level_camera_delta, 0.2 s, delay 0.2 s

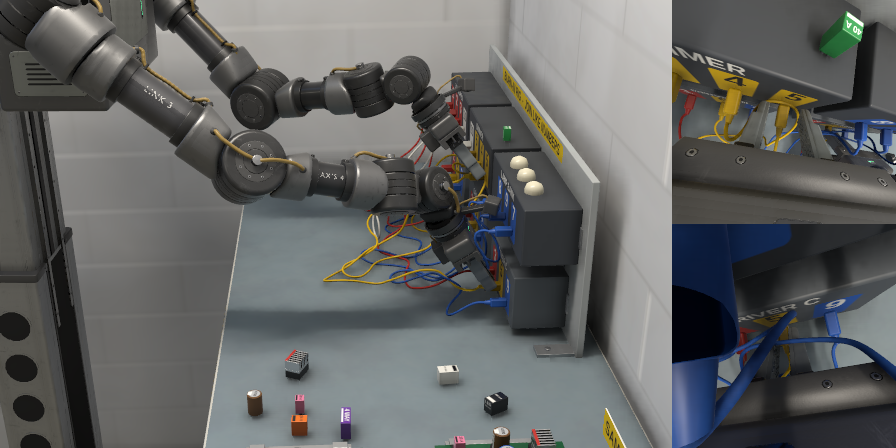R 246 757 1448, 54 84 7, 2 7 -100, 13. L 244 623 1628, 60 78 -15, 2 -21 -98, 37. Base. Camera 813, -1 41 91, 100 2 0

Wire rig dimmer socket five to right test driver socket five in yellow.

R517499500500500500487 L500500500500500500501
